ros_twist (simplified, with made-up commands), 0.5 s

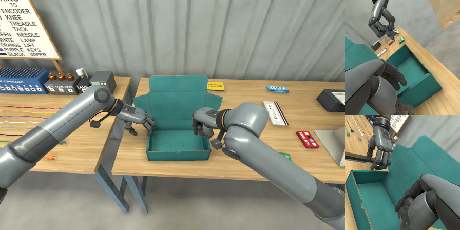R 492 -92 167, 14 10 -99, 81 57 17, 0, tips 24 44 81, 24 48 124, 6 44 75, -13 40 67. L 536 124 106, 2 -13 -99, -2 99 -13, 41, tips 16 -18 123, 26 -75 125, 6 -75 124, -15 -76 121. Base. Head 0 46. Camera 131 0 627, 69 0 -72, 0 -100 0

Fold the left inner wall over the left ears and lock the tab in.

right_twist: {linear: {x: 0.000, y: 0.000, z: 0.000}, angular: {x: 0.00, y: 0.00, z: 0.00}}
right_gripper: {position: 0.000}
right_thumb: {thumb_x: 0.000, thumb_y: 0.000, thumb_z: 0.000}
right_index: {index_x: 0.000, index_y: 0.000, index_z: 0.000}
right_middle: {middle_x: 0.000, middle_y: 0.000, middle_z: 0.000}
right_ring: {ring_x: 0.000, ring_y: 0.000, ring_z: 0.000}
left_twist: {linear: {x: -0.002, y: 0.001, z: -0.040}, angular: {x: 0.00, y: 0.00, z: 0.00}}
left_gripper: {position: 0.041}
left_thumb: {thumb_x: 0.000, thumb_y: 0.000, thumb_z: 0.000}
left_index: {index_x: 0.000, index_y: 0.000, index_z: 0.000}
left_middle: {middle_x: 0.000, middle_y: 0.000, middle_z: 0.000}
left_ring: {ring_x: 0.000, ring_y: 0.000, ring_z: 0.000}
cmd_vel: {linear: {x: 0.000, y: 0.000}, angular: {z: 0.000}}
head: {pan: 0.00, tilt: 0.00}
